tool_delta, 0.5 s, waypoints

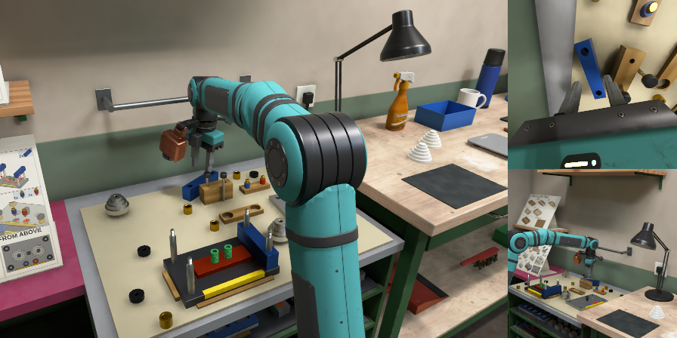R -133 506 1003, -8 100 5, 81 10 -58, 43. Camera 601, 2 45 89, 100 -4 0

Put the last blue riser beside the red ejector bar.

R500502556501499491500
